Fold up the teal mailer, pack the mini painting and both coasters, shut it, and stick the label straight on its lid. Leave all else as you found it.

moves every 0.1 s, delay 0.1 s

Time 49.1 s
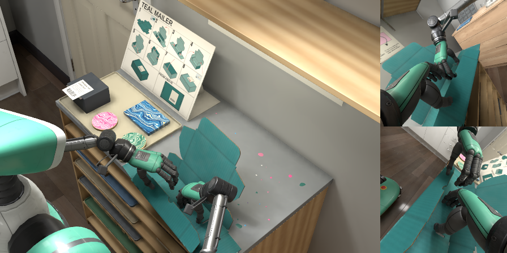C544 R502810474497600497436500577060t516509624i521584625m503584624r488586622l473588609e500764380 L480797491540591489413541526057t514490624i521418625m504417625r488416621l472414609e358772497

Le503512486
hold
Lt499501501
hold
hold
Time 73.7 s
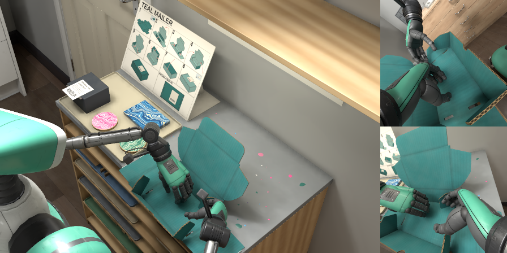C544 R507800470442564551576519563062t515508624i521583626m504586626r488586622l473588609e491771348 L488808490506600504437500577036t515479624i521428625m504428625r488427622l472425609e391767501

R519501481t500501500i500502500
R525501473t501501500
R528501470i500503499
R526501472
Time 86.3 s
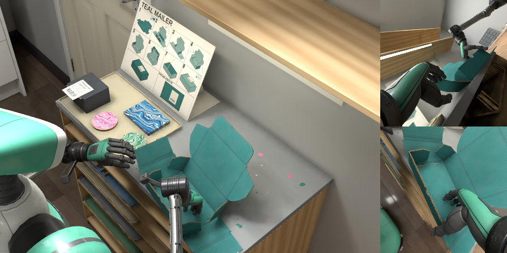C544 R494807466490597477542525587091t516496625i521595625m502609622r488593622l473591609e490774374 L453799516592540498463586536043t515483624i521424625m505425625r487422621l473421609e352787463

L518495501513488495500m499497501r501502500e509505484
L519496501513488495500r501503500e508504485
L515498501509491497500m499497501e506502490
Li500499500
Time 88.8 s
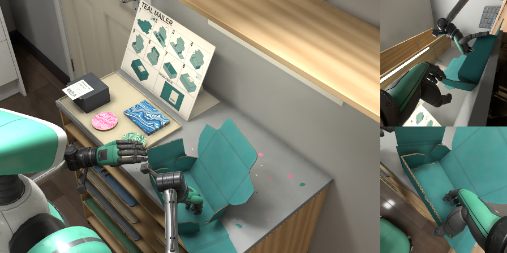C544 R493807470484597479561526575087t515497625i521595625m503603623r488593622l473591609e488775379 L462794515592530524462579548044t515483624i521424625m504423626r487423621l473421609e351788459

L489509513m501501499
L486507506
L489505501m500501500
hold
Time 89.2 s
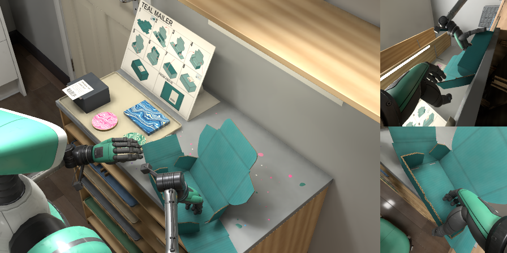C544 R493807470484597479561526575087t515497624i521595625m503603623r488593622l473591609e488775379 L457797520592530524461579548044t515483624i521424625m504424625r487423621l473421609e351787460

hold
Rt500501500i500499500m501497502r500499500l499503499
L500500501m500499500
L497499507503504503500
L494497515508509507500
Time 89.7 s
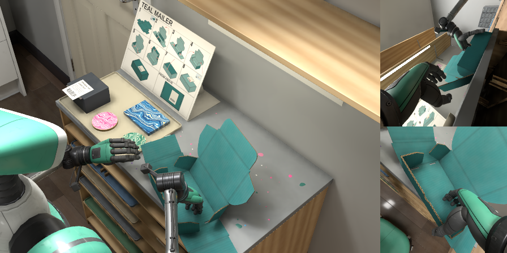C544 R493807470484597479561526575087t515497624i521594625m504603623r488592622l473592608e488775379 L456798520592530525461579548043t515483624i521424625m504424625r487423621l473421609e350787460

Rm500497502 L493496521510513509500
L492496523510514510500e495484545
L492496523510513510500e497482544
L492496523511513510500
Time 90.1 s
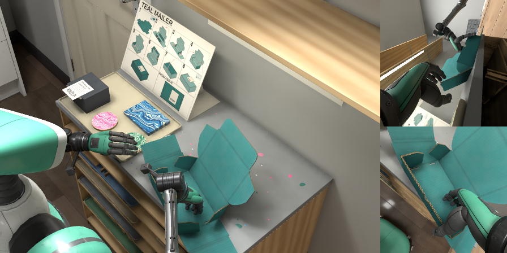C544 R493807470484597479561526575086t515497624i521594625m503603623r488592622l472593608e488776379 L453797527591538515462568563044t515483624i521424625m504423625r487423621l473421609e348783474

L500497522509511510500
L511498524507509511500
L521499524505506511500
Rt500502500m501496502 L526499524504504510500
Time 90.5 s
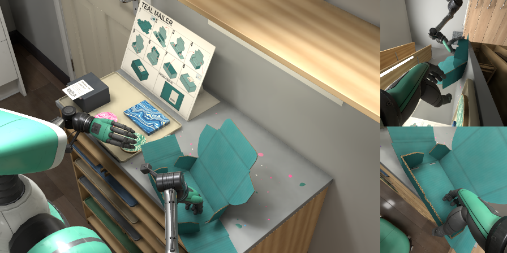C544 R493807470484597479561526575086t515497624i521594625m503603623r488592622l472593608e488776379 L452796536587549506464553577044t515483624i521424625m504423625r487423621l473421609e352776490

L530500519502503506500
L531501514501501503500
L530502508
L527502505
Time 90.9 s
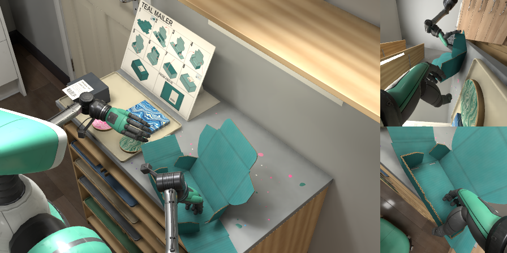C544 R493807470484597479561526575085t516498624i521594625m504603623r488592622l472593608e488776379 L463796544582557504463547580044t515483624i521424625m504423625r487423621l473421609e366771499

L521502499
L513503493
L508499488498499498500
L507494486496499496500
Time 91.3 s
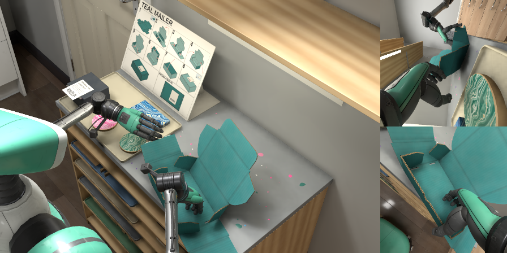C544 R493807470484597479561526575085t516498624i521594625m504603623r488592622l472593608e488776379 L472797544582558505463546580044t515483624i521424625m504423625r487423621l473421609e373771500

L507491483494499495500
L509491481493499494500e494509490
L509493481492498494500e496509488
L509494481491498493500e499510486
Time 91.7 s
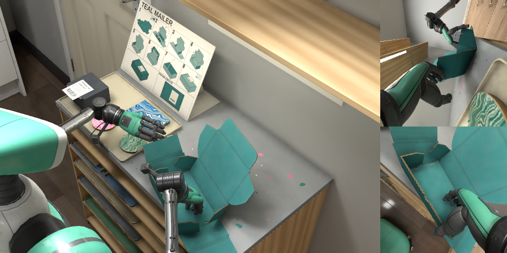C544 R493807470484597479561526575085t516498624i521594625m504603623r488592622l472593608e488776379 L475794537585552502465555576044t515483624i521424625m504424625r487423621l473421609e371774497

L510495481490498493500e502511485
L510497481489499493500m500501500
L511498481489499493500
L511499481489499494500
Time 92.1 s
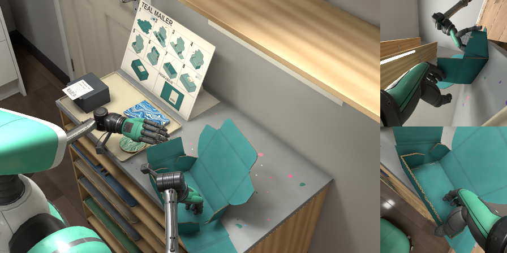C544 R493807470484597479561526575085t516498624i521594625m504603623r488592622l472593608e488775379 L479791529590544497469568567044t515483624i521424625m504424625r487423621l473421609e371778491

L508500487493499496500m500499500
L504500494497499498500m500499500
hold
hold
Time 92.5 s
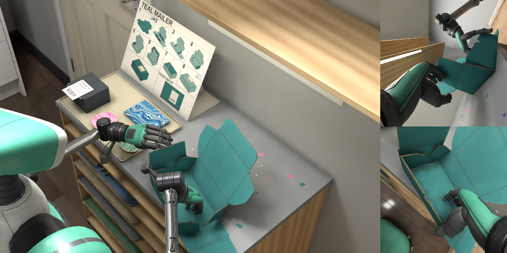C544 R493807470484597479561526575085t516498624i521594625m504603623r488592622l472593608e488775379 L482790524592538494473576559043t515483624i521425625m504424625r487423621l473421609e373781486

L504501494
L508502487
L511503483i501499500
L511503484
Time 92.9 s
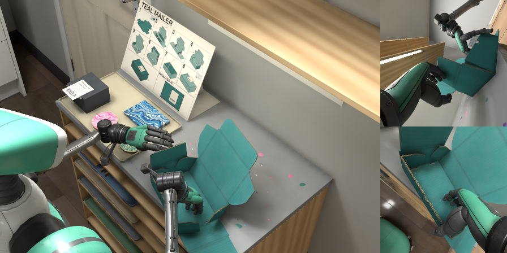C544 R493807470484597479561526575085t516498624i521594625m504603623r488592622l472593608e488775379 L483791521593537494473576559043t515483624i521425625m504424625r487423621l473421609e373782485

L510503485i501498501
L510503486
L511504487501500501500
L511504488502500501500
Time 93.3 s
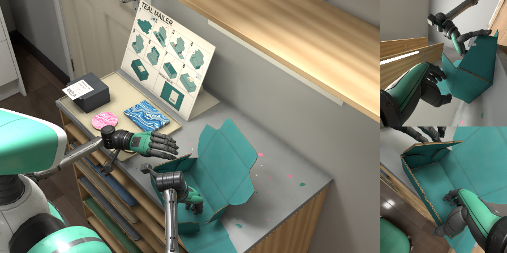C544 R493807470484597479561526575085t516498624i521594625m504603623r488592622l472593608e488775379 L487792515593537494473576559043t515483624i521426625m504424625r487423621l473421609e374784481

L509504490504500502500i500496500
L506504493506500503500
L504504496508500504500e495498506
L504504498508500504500
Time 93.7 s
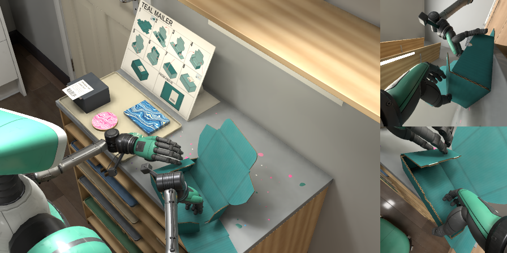C544 R493807470484597479561526575085t516498624i521594625m504603623r488592622l472593608e488775379 L490793511592539496471573562044t515483624i520423626m504424625r487423621l473421609e375784480

L503503499505500503500
Li501501500
Li502501500
Li502502500
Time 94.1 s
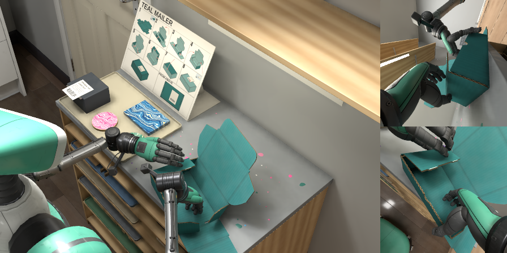C544 R493807470484597479561526575085t516498624i521594625m504603623r488592622l472593608e488776379 L491793511590543499469567567045t515483624i520421625m504424625r487423621l473421609e373783482

hold
Li502502500
Li502503500
hold
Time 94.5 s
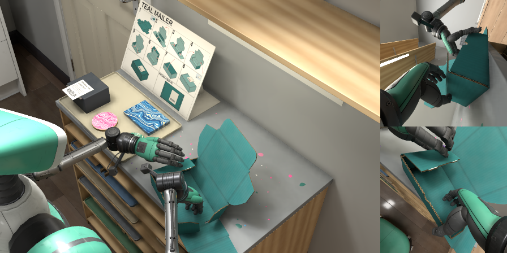C544 R493807470484597479561526575085t516498624i521594625m504603623r488592622l472593608e488776379 L491793511590543499469567567045t515483624i521422625m504424625r487423621l473421609e373783482

R498508497 Li502503500
R498506497 Li501504500
R497501497
R497495497t499500500m500497502r500503500l500503499 Li501504500
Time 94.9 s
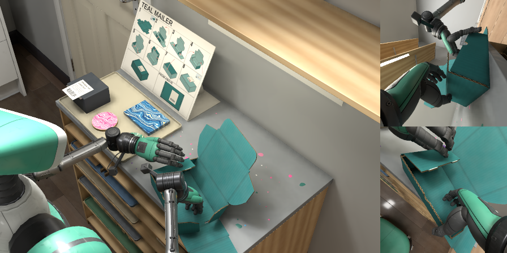C544 R493807469484596479561526575085t516499624i521594625m504603623r488592622l472593608e488776379 L491793511590543499469567567045t515483624i521422625m504424625r487423621l473421609e373783482

R497485497t499497500i500504500m500494502r500506500l500506497 Li501504500
R498475498t500494500i500507500m500500501r500509500l500508496
R501467500502501499500m500501500 Li501505500
R505462502505503496500
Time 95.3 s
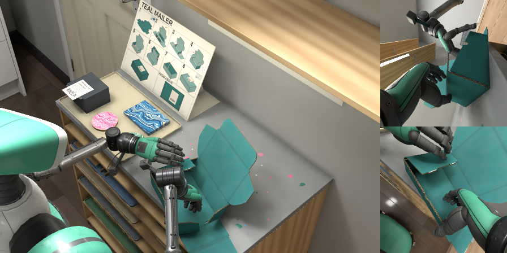C544 R492802468482596477560529574088t515496624i521598625m504599626r488598622l473596607e488775380 L491793511590543499469567567044t515483624i521423626m504424625r487423621l473421609e373784482

R511458507506504494500t500499500
R517457512507504494500t500503500i500497500m500497500r500498500l499496502e512485513
R524458518507504494500t500509500i500491500m500492500r500493500l499491503 Li501505499
R528459523506504494500t500512500i500488500m500488500r500489500l500489503
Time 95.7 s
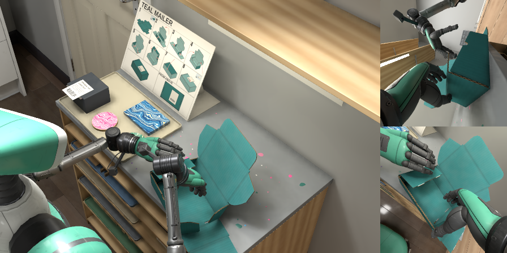C544 R496785471488598486565519573092t515493624i521600625m504600625r488601622l473597606e492771384 L491793511590543499469567567044t515483624i521423626m504424625r487423621l473421609e373783482

R530460526505505494500t500511500i500488500m500488500r500489500l500494502
R531460527506505494500t500504500i500499500m500498500
R532463527506505494500t500512500i500493500m500497500r500493500l500499500
R534466528506504494500t500501500i500498500m500498500r500499500e509473520
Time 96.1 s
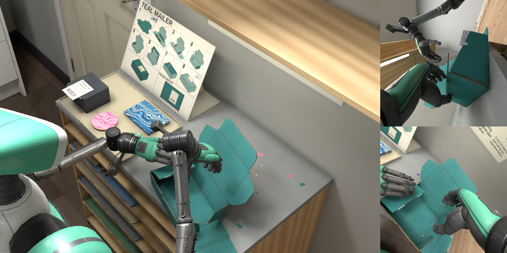C544 R508769482495600494571507570067t515506625i521587625m504588625r488589622l472588609e496761394 L491793511590543499469567567044t515483624i521423625m504424625r487423621l473421609e373783482

R538474530505505494500t500503500i500496500m500495500r500496500l500498500e512468517
R541482532505505494500t500502500i500499500m500499500e513464514 Li500506499
R543488533505505495500t501520497i500490499m500496499e510466515 Lt500500501
R542491531505505495500t500501500i500498500m500498500e503472517 Lt501500501
